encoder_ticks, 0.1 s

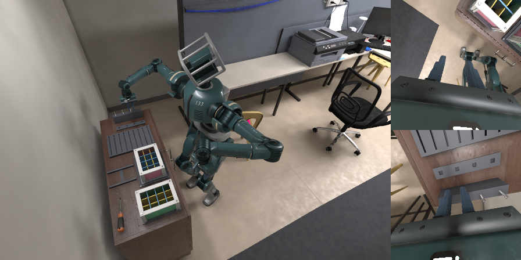R joints 96 102 -102 111 87 -85 -61, 304 -504 949, 0 1 -100, 94 -34 0, 20. L joints 138 75 -125 122 -74 94 -136, 349 330 1078, 0 0 -100, 0 -100 0, 44. Torso joints 419. Base. Camera 741 727 1975, -46 -52 -72, -75 67 -1
3142,3208,888,3314,3040,1083,1356,20,3622,2905,629,3442,1207,3122,504,44,419,0,0,2048

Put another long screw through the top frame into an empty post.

3125,3226,895,3233,3043,1097,1256,20,3622,2905,629,3442,1206,3122,504,44,419,0,0,2048
